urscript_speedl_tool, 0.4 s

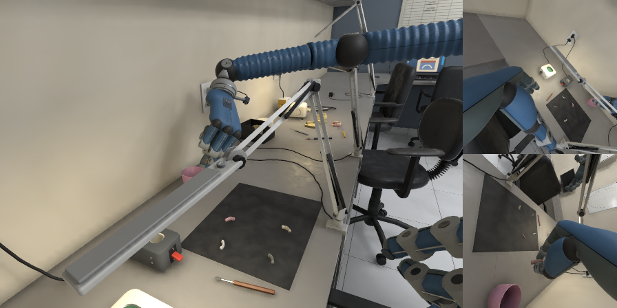R -89 363 763, -51 84 -19, 36 1 -93, 0, tips 26 58 198, 29 93 200, 11 70 111, -19 66 98. L 256 193 263, -15 59 79, 79 -41 46, 154, tips 26 17 196, 37 -167 198, 7 -168 200, -22 -169 194. Camera 505, -2 41 91, 100 4 0

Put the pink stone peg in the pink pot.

speedl(in_tool([-0.037, -0.161, 0.042, 0.39, 0.02, 0.49]), a=5) # right
rq_move(255) # right
set_thumb([0.005, -0.001, -0.001]) # right
set_index([0.000, 0.000, 0.000]) # right
set_middle([0.000, 0.000, 0.000]) # right
set_ring([0.000, 0.000, 0.000]) # right
speedl(in_tool([0.000, 0.000, 0.000, 0.00, 0.00, 0.00]), a=5) # left
rq_move(0) # left
set_thumb([0.000, 0.000, 0.000]) # left
set_index([0.000, 0.000, 0.000]) # left
set_middle([0.000, 0.000, 0.000]) # left
set_ring([0.000, 0.000, 0.000]) # left
